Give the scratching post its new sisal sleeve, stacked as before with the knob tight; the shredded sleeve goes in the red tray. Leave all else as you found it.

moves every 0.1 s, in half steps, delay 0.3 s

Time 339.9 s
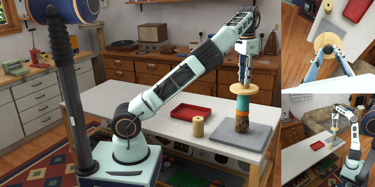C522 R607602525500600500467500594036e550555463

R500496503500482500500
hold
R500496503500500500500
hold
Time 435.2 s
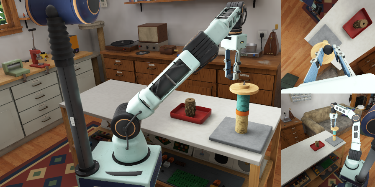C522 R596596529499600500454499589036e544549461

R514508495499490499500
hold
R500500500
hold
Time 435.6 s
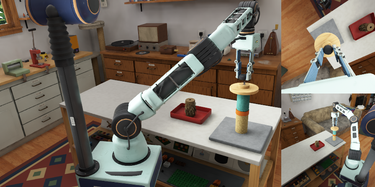C522 R607597525500600500436500577036e548554465

hold
R500506500
R500512500
R500516500
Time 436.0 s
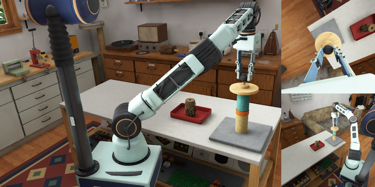C522 R607597525500600500435500576036e548554466

R500516500
R500514500
R500510500
hold
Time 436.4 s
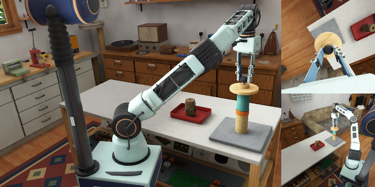C522 R607600525500600500435500576036e549554464

hold
R500504500503544500500e500500494
R500504500501588499500
R499504501500604500500
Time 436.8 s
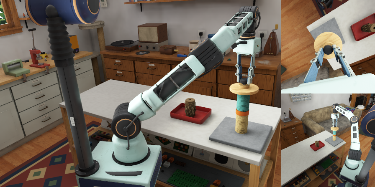C522 R608601525500600500435500576036e549555464

R499504501501604501500
R499504501500602500500e493490501
R499504501500602500500
R499504501501606501500
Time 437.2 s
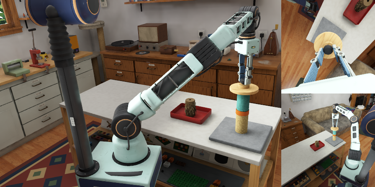C522 R608602525501600500491500600036e547553464

R499504501500604500500
R499504501500604500500e490490504
R499504501500604500500
R499504501500604500500
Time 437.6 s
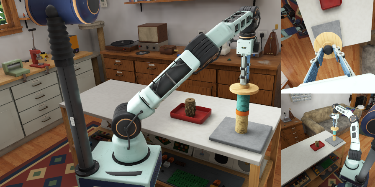C522 R608602525500600500571500570036e545550466

R499504501500604500500
R499504501500604500500e490492507
R500504503500604500500
R500504503499602499500
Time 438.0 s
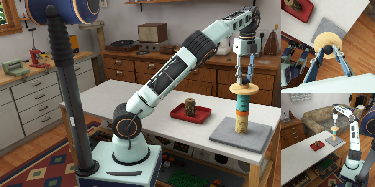C522 R607602525500600500600500509036e543548467

R501504501499606499500
R501504501500606500500e490492507
R500502500499604499500
R501502501499604499500
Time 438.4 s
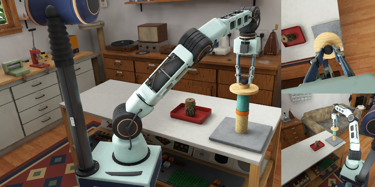C522 R607602525500600500577500436036e541546469

R500502500499606499500e491494508
R500502500499604499500
R500502500500604500500
R500502500500602500500
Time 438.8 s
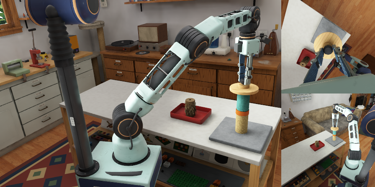C522 R607602525500600500508500400036e539544472

R500502500500602500500
R500502500500602500500
R500502500499604501500e494498511
R500502500499604501500
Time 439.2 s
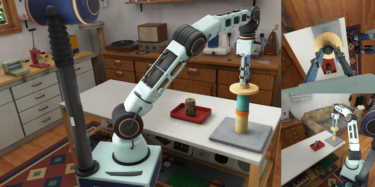C522 R607602525500600501435500424036e537543474

R500502500500602500500
R499502499500602500500
R499502499499604501500e494498508
R499502499499604501500
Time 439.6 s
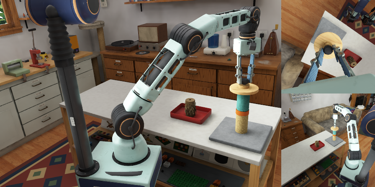C522 R607602525500600501400500493036e535541477

R499502499500596500500
R499502499500560500500
hold
hold
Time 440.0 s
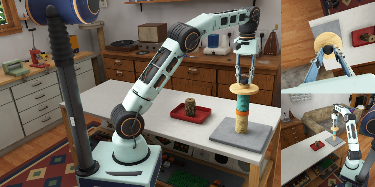C522 R608602525500600501424500565036e533540479

hold
R500500500500500500500
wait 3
R500500500500500500510
R500500500500500500509
hold
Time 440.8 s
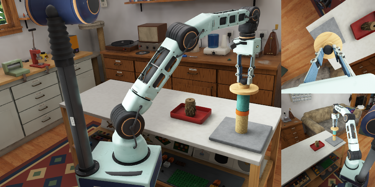C522 R608602525501600501437500578036e532540480

hold
R500500500500482500500
R500502500499442501500
R499502499499408501500
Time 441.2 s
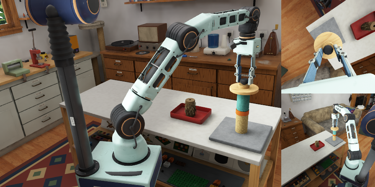C522 R608602525501600501437500578045e532540480

R499502499500398500500
R500500500500396500500
R500500500500396500500e513506485
R499500501500396500500
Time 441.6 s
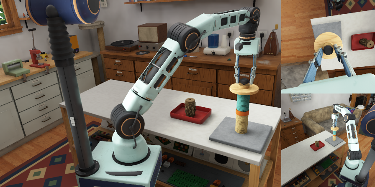C522 R607602525500600500408500539045e533541479

R500498500500396500500
R500498500500396500500
R501502499499396501500
R500502500499396501500e515510486
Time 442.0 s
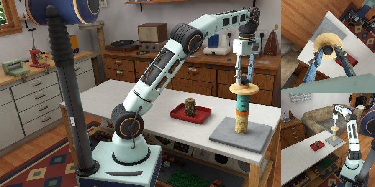C522 R607602525500600500408500462045e534541476

R501500501501396501500
R500500500501398501500
R499500501500398500500
R500500500500398500500
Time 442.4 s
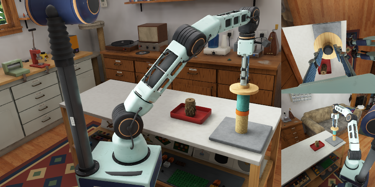C522 R607602525500600500473500404045e537543473

R500500500500396500500
R500500500500396500500e512510486
R500500500500396500500
R501500499500394500500
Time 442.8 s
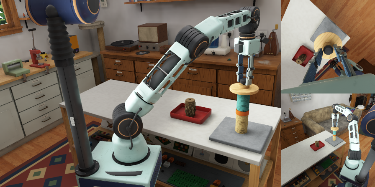C522 R607602525500600500549500413045e539544471

R500500500500396500500
R499500501500398500500e512512489
R500500500499396499500
R500500500500396500500
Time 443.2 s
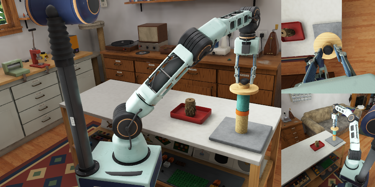C522 R607602525500600500596500474045e541546468

R499498501499396501500
R500500500500398500500e515514489
R500502500500396500500
R500500497500396500500
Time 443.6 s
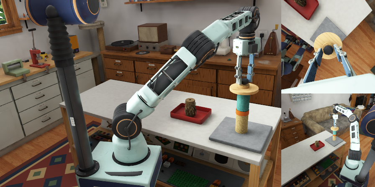C522 R607602525500600500591500542045e543548467

R500500500500398500500
R500500500500398500500
R501500501500396500500e514516492
R500500500500396500496
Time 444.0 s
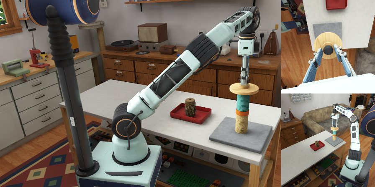C522 R607602525500600500534500594045e545551465

R500500500500396500500
R500500500500412500500
R500500500500454500500
hold
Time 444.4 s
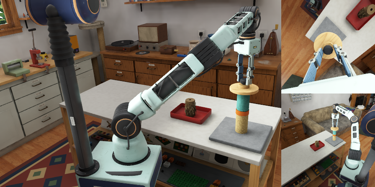C522 R607602525500600500456500590042e548553463

hold
R501500501500500500486
hold
hold
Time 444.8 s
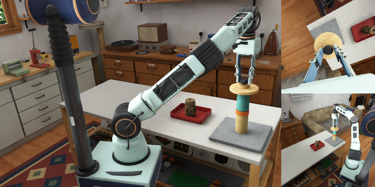C522 R607602525500600500431500573041e549554463

hold
hold
hold
R499500501500516500500
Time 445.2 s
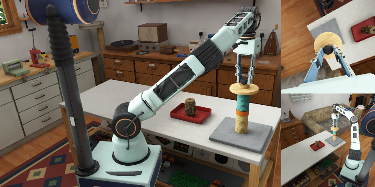C522 R608602525500600500431500573036e549554463

R499500501500558500500e496496501
R499500501500592500500
R500500500500602500500
R499500501500604500500
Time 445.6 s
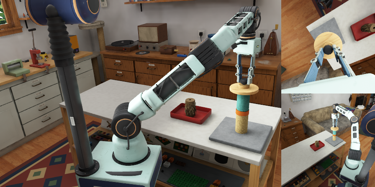C522 R608602525500600500447500585036e548554463

R499500501500602500500e491490502
R499500501500604500500
R499500501500604500500
R499500501500604500500
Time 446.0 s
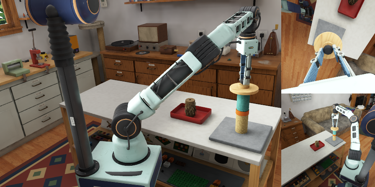C522 R608602525500600500513500599036e546552464

R499500501500602500500e490492507
R499500501500604500500
R499500501500604500500
R499500501500604500500
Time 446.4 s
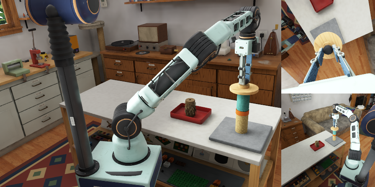C522 R607602525500600500580500560036e544549466

R499500501500604500500e493492510
R499500501500604500500
R500500500500602500500
R500500500500604500500
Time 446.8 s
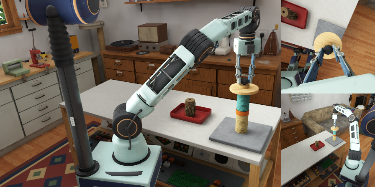C522 R607602525500600500597500476036e541546468

R500500500500604500500e493494510
R500500500500604500500
R500500500500604500500
R500500500500606500500
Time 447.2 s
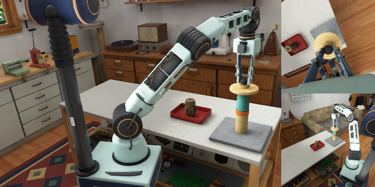C522 R607602525500600500551500414036e539545471

R500500500500604500500e494494508
R500500500500602500500
R500500500500604500500
R500500500500604500500
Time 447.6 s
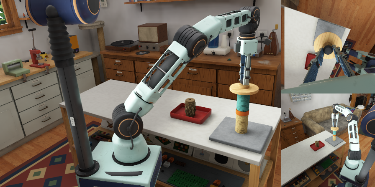C522 R607602525500600500484500401036e537543473

R500500500500602500500
R500500500500604500500e494498508
R500500500500604500500
R500500500500606500500
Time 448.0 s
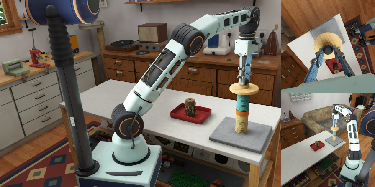C522 R607602525500600500413500451036e535542476

R499500499500604500500
R499500499500602500500
R499500499500604500500e494496508
R499500499500588500500
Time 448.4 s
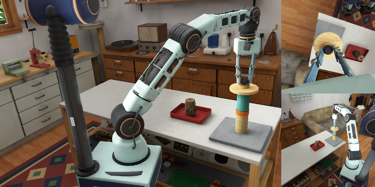C522 R607602525500600501404500527036e533541478

R499500499500546500500
hold
hold
R499500499500500500510
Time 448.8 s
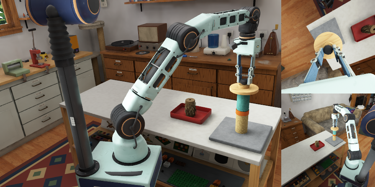C522 R608602525500600500436500577036e532540480

R499500499500500500509
hold
hold
R501500501500496500500
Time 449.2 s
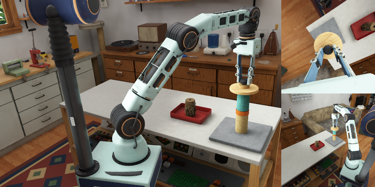C522 R607602525500600500437500578040e532540480

R500500500500464500500
R500500500500422500500
R500500500500402500500
R500500500500396500500e513504485
